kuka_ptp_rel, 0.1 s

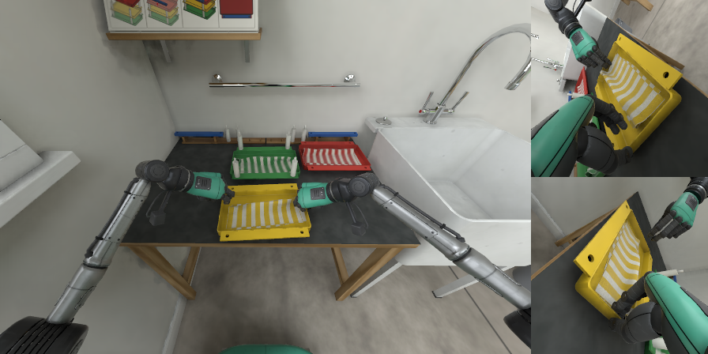R joints 40 45 -41 101 73 -55 -67, 538 -129 22, 43 1 -90, 0 100 1, 0, tips 15 36 125, 24 48 125, 8 50 125, -10 43 56, -22 42 51. L joints 29 27 -14 104 60 -79 -75, 538 150 62, 42 -1 -91, 0 100 -1, 26, tips 15 -26 124, 23 -67 126, 6 -68 126, -10 -40 66, -21 -39 60. Torso joints 199. Base. Head 0 33. Camera 167 0 511, 73 0 -69, 0 -100 0

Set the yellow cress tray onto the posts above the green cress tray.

L: PTP_REL {A1 -0.33, A2 0.01, A3 -0.01, A4 0.27, A5 -0.12, A6 0.12, A7 0.06}
L: GRIP(25.2)
L: SET_index({index_x -0.2, index_y 1.8, index_z -0.4})
